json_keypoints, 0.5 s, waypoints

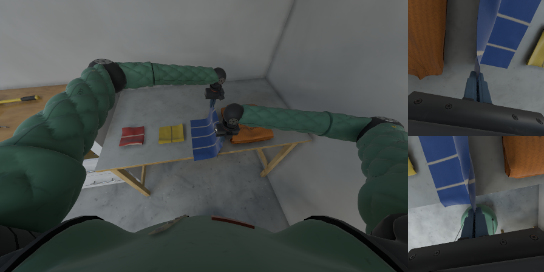R 565 -100 951, 7 12 -99, 17 -98 -11, 2. L 844 -54 951, 3 12 -99, -16 98 11, 2. Base. Head 0 53. Camera 140 -3 1554, 60 0 -80, 0 -100 0
{"right": {"points": [556.4, -115.1, 1069.5, 563.5, -89.5, 952.0, 567.2, -111.0, 949.6]}, "left": {"points": [840.0, -67.5, 1069.8, 842.1, -42.8, 951.9, 845.6, -64.5, 949.5]}, "base": [0.0, 0.0, 0.000], "head": [0.000, 0.919]}

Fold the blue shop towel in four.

{"right": {"points": [557.1, -122.8, 1057.7, 564.3, -100.0, 939.7, 567.7, -119.6, 937.8]}, "left": {"points": [841.3, -74.8, 1057.5, 843.8, -51.8, 939.2, 847.6, -75.7, 937.1]}, "base": [0.0, -0.1, 0.000], "head": [-0.001, 0.919]}
